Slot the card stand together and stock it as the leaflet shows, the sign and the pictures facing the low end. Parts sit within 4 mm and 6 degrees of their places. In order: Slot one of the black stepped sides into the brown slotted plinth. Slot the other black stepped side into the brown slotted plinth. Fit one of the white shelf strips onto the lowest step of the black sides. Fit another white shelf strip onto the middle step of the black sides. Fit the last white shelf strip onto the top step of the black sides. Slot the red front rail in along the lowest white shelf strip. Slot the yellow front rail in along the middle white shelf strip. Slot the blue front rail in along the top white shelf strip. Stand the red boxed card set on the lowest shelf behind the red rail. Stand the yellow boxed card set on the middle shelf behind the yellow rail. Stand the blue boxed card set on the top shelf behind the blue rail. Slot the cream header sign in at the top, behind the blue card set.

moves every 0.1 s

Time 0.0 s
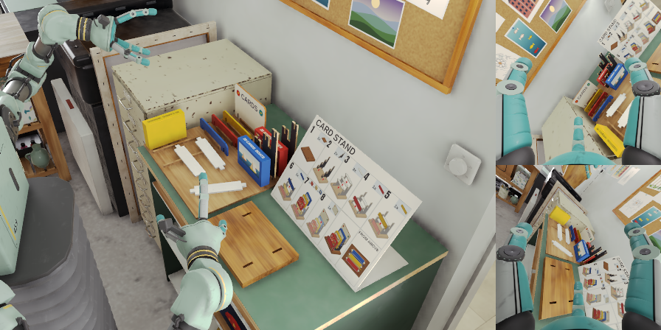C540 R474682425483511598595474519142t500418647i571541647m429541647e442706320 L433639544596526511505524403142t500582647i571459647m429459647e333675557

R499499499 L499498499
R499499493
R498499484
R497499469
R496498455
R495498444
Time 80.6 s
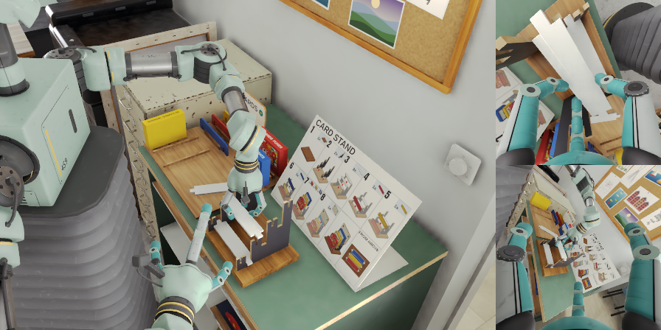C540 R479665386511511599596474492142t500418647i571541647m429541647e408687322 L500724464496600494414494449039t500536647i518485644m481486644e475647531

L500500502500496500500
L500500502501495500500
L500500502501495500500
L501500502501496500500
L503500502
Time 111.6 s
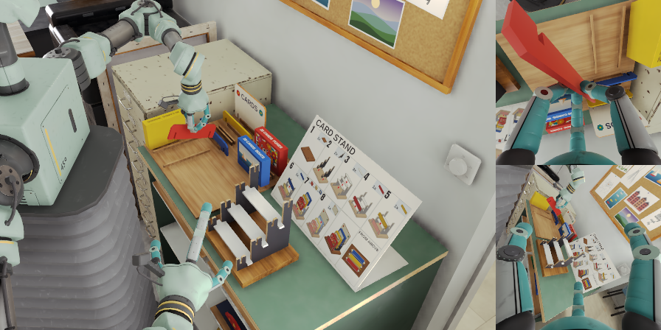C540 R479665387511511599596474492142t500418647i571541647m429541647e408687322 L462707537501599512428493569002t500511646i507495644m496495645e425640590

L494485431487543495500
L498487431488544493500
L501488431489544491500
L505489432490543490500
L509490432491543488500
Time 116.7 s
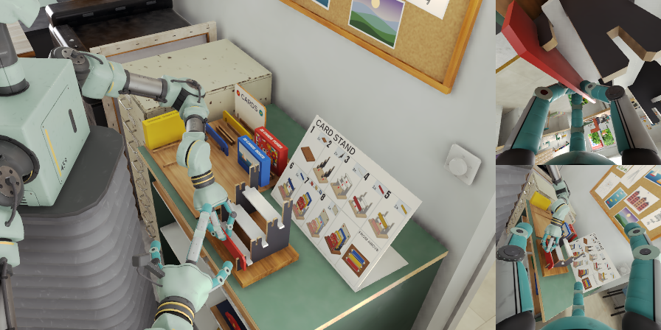C540 R479665386511511599596474492142t500418647i571541647m429541647e408687322 L487736453533583456583497556002t500511646i506494644m495494645e456685549

L499506501
L499506501
L499507501
L499506501
L499505501
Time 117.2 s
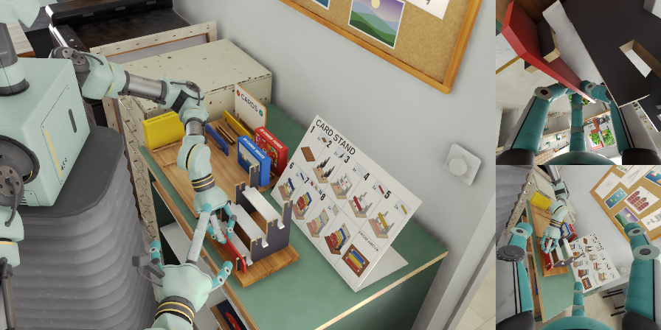C540 R479665386511511599596474492142t500418647i571541647m429541647e408687322 L487739453533583456583497556002t500511646i506494644m495494645e455686549

hold
Lm513512490
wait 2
Lt500491495i492505495m507507495
Lt500501500i499500500m501500500
Lt500502500i501499500m499499500
Lt500502500i503499500m498499500
Lt500503500i503499500m497499500
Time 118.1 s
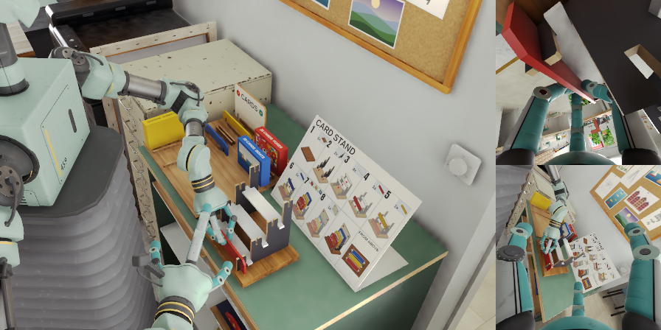C540 R479665386511511599596474492142t500418647i571541647m429541647e408687322 L487740453533583456583497556006t500514647i508493645m493493646e454687549

Lt500508500i508497501m491496500
Lt500510500i512495501m485494500
Lm487495501
Li506497501m493497501
Lm498500501
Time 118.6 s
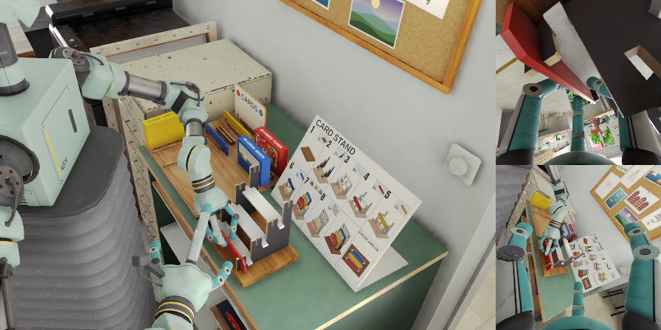C540 R479665386511511599596474492142t500418647i571541647m429541647e408687322 L487740453533583456583497556032t500524647i520488646m479488647e454687549

Li501500501
hold
hold
L498499500
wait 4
L499492501
L499484501
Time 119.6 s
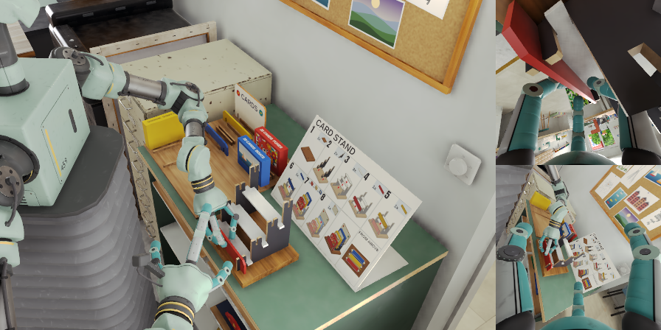C540 R479665386511511599596474492142t500418647i571541647m429541647e408687322 L487740453533583456583497556032t500524647i521488647m480488647e455687548

L499470501
L498459503
L496448509499498501500
L492445520498495503500
L487454537495486508500
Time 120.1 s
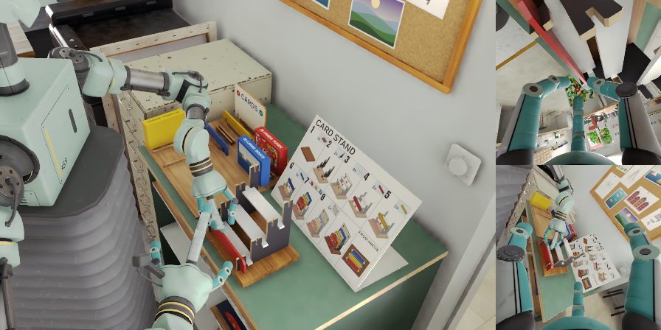C540 R479665386511511599596474492142t500418647i571541647m429541647e408687322 L486724455533583456582498557032t500524647i521488647m480488647e458677551

L483468554491476513500
L481481565488468517500
L482488570487464519500
L484492571487463520500
L486494571487463520500
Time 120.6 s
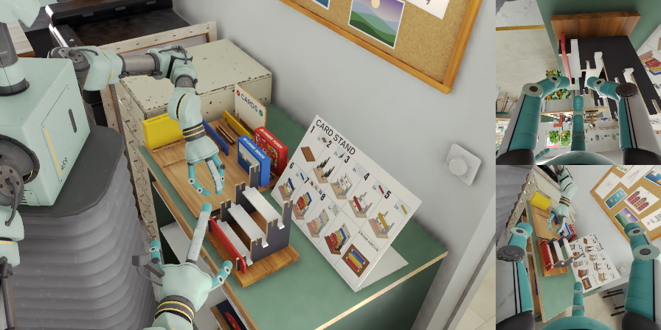C540 R478665387511511599596474492142t500418647i571541647m429541647e408687322 L480715480533584457550523584032t500524647i521488647m480488647e444668573

L488495571487462520500
L490496572487462519500
L492497572486462519500
L494497573486462519500
L496498573487462519500
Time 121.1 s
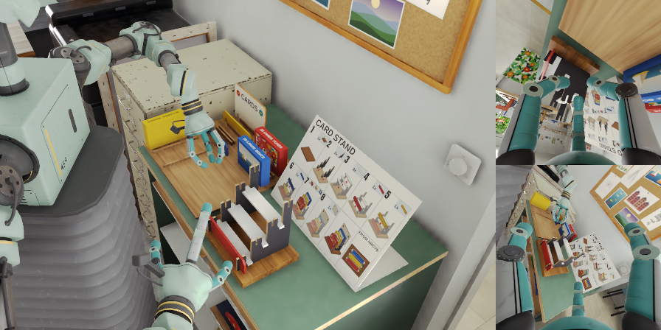C540 R479665387511511599596474492142t500418647i571541647m429541647e408687322 L476714509532585458492546588032t500524647i521488647m480488647e418656591

L498498572487462519500
L500500572487461519500
L501500572487461518500
L503501572487461518500
L504501572487461518500
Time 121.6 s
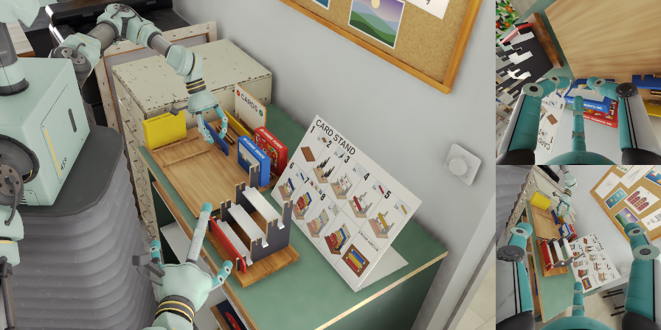C540 R479665387511512599596474492142t500418647i571541647m429541647e408687322 L477714539531586460437551559032t500524647i521488647m480488647e399646597

L506502572487461518500
L508502571488461518500
L510504571488461518500
L512505570488461517500
L514506569488461517500
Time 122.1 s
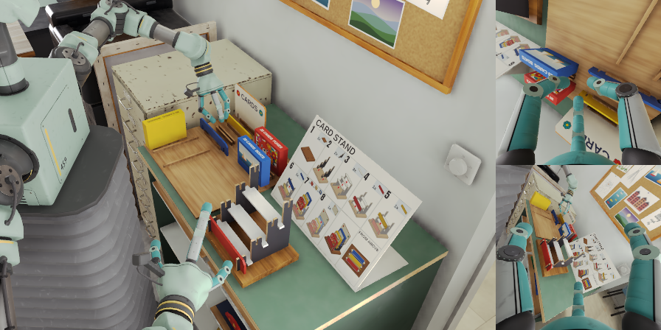C540 R479665387511512599596474492142t500418647i571541647m429541647e408687322 L481716568531587461407536506032t500524647i521488647m480488647e396643597

L517507568488461517500
L519509568488461517500
L521513565488463516500
L521521553491471512500
L519528537495481508500
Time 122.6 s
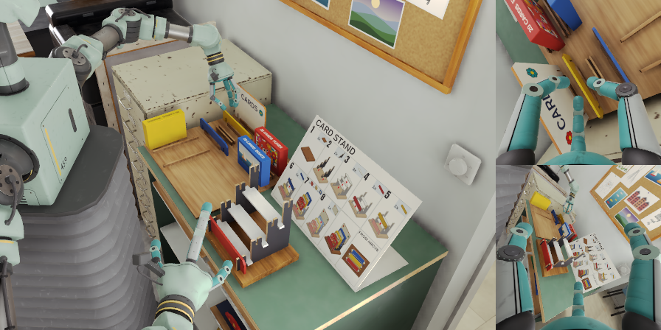C540 R479665387511512599596474492142t500418647i571541647m429541647e408687322 L489721595530587462412510453032t500524647i521488647m480488647e406651595

L513529519498490504500
L508525506
L503516500
hold
hold
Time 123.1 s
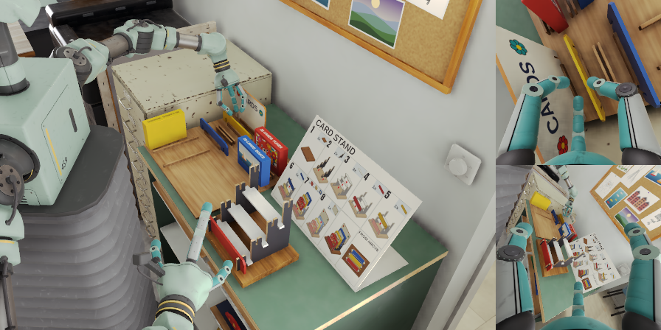C540 R479665387511512599596474492142t500418647i571541647m429541647e408687322 L493731600530588463416506445032t500524647i521488647m480488647e414657592

hold
hold
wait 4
L499497498
hold
hold
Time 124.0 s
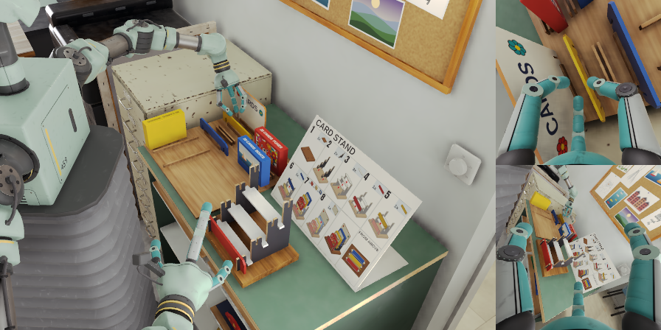C540 R479665387511512599596474492142t500418647i571541647m429541647e408687322 L493731599530588463416506445032t500524647i521488647m480488647e414657592

hold
L500506497e505501498
L501513496
L503522494
L504526494
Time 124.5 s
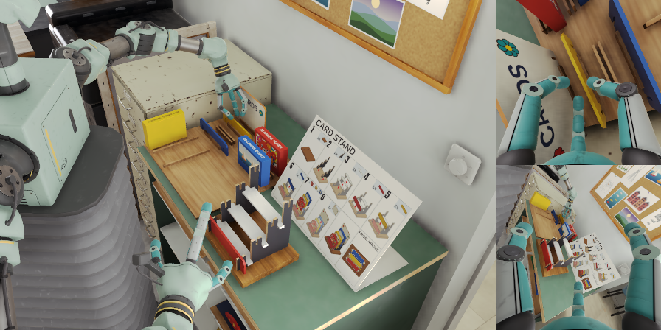C540 R479665387511512599596474492142t500418647i571541647m429541647e408687322 L494735598530588463416506445032t500524647i521488647m480488647e415658592

L503526493
L501522494
L499514495
hold
L499501498
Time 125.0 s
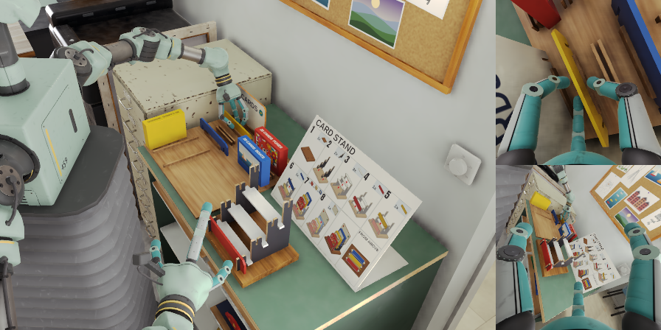C540 R479665387511512599596474492142t500418647i571541647m429541647e408687322 L495743596530588463416506445032t500524647i521488647m480488647e418663590

hold
hold
hold
Lt500496500i496502500m504502500
Lt500495500
Lt500495500i496503500m504503500
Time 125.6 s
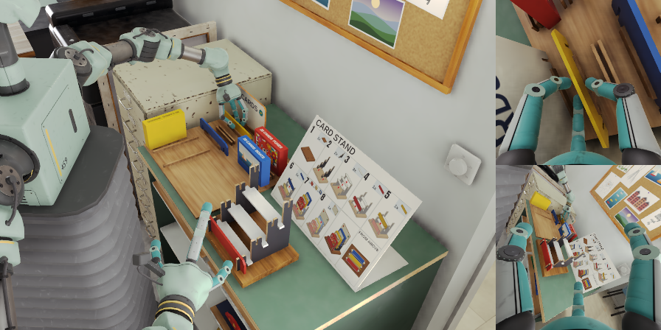C540 R479665387511512599596474492142t500418647i571541647m429541647e408687322 L495743596530588463416506445025t500520647i518490647m482490647e418663590

Lt500495500i496503500m504503500
Lt500495500i496503500m504503500
Lt500495500i495502500m505502500
Lt500495500i495502500m505502500
Lt500495500i495502500m505502500
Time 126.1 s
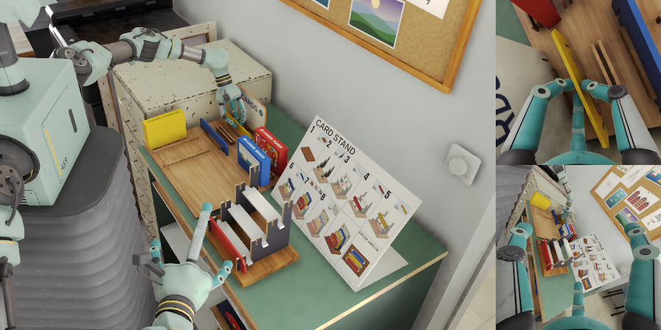C540 R479665387511512599596474492142t500418647i571541647m429541647e408687322 L495743596530588463416506445011t500513647i512493647m488493647e418663590

Lt500495500i495503500m505503500
Lt500501500i495504500m500501500
Lt500501499i495504499
Li494505499
Lt500490496i493505495m510506495
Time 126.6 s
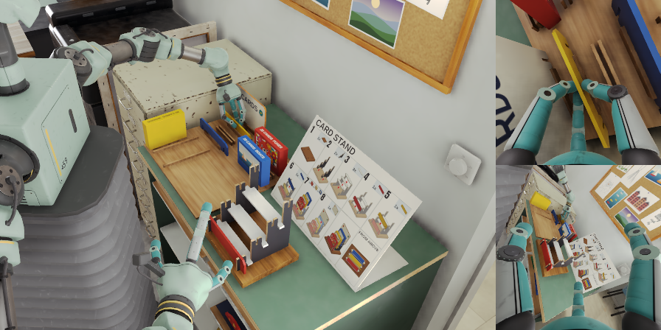C540 R479665387511512599596474492142t500418647i571541647m429541647e408687322 L495743596530588463416506445007t500514647i506495648m489494647e418663590

Lt500484493i487509490m517510490
Lt500480490i483512486m521513486
Li483513486m517512487
Lm516513488
Lt500483491
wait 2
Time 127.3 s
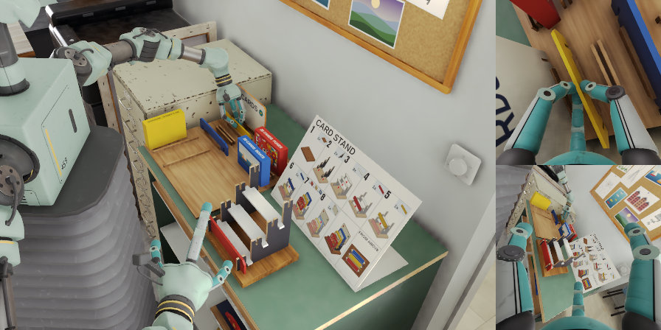C540 R479665387511512599596474492142t500418647i571541647m429541647e408687322 L495743596530588463416506446002t500511647i505495646m494495646e418663590

L499492500
L499484499
L499472500i484514487m515514488
L499462499
L497448498
